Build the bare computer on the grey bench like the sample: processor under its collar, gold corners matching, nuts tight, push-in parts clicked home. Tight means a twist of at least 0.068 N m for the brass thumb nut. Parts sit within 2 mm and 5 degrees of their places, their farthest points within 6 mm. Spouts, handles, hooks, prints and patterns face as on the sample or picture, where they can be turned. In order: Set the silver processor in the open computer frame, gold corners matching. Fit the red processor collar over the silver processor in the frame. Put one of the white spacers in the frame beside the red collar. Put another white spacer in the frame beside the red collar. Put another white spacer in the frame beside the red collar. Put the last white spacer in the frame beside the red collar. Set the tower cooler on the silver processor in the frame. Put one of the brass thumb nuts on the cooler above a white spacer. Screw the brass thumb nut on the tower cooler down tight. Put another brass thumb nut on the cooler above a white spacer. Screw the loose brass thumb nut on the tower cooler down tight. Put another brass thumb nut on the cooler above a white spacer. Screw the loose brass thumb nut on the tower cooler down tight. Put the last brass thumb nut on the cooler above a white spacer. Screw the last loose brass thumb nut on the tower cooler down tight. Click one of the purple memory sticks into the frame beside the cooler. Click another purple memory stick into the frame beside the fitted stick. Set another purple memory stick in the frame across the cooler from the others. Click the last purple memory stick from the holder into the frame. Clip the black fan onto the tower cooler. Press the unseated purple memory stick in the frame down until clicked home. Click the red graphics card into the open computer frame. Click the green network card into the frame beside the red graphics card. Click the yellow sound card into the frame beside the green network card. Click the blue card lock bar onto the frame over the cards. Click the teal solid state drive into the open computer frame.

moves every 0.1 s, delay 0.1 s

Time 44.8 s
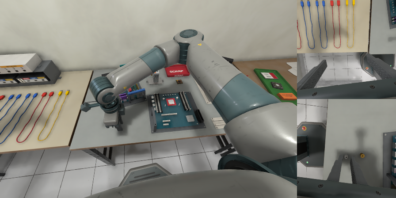C552 R465634310500600500491500600025e537553352 L361566297500600500597500523128e347501214 E488552

hold
hold
hold
R501506499
R500512499
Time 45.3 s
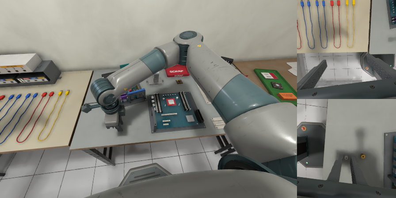C552 R465635310500600500491500600025e537553352 L361566297500600500597500523128e347501214 E488552

R500513499
R501509499
R501504499
hold
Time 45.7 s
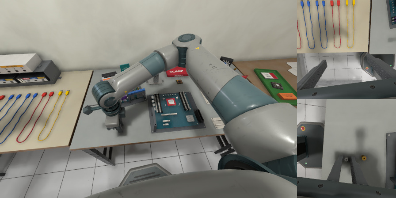C552 R465639310500600500491500600025e537556352 L361566297500600500597500523128e347501214 E488552

hold
R501499499500499500475
hold
hold
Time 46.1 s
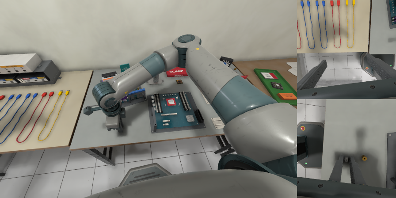C552 R465639310500600500490500599010e537556352 L361566297500600500597500523128e347501214 E488552

hold
R501497500
R502484500
R503469501e503477502
R510453504e511465502
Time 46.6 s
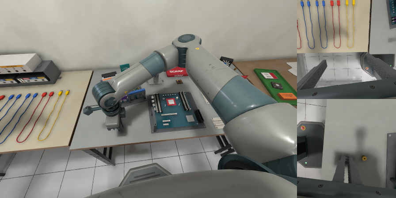C552 R465637310500600500490500599010e537553352 L361566297500600500597500523128e347501214 E488552

R518445509
R531447516
R542455522
R552469527
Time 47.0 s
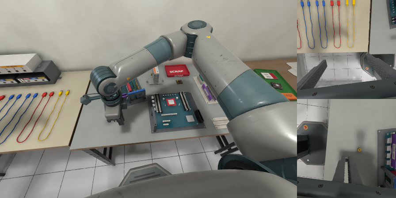C552 R471621314500600500490500599010e548542354 L361567297500600500597500523128e347501214 E488552

R558481531
R560491532
R562496533e574499493
R562499533e573500489
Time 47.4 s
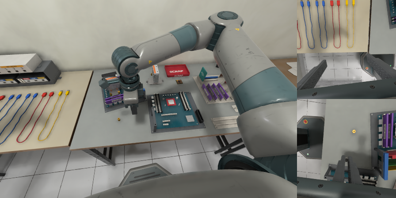C552 R488614324499600499490500599010e571539353 L361566297500600500597500523128e346501214 E488552

R563500533e573502485
R562503533e570504481
R562508533
R557519530
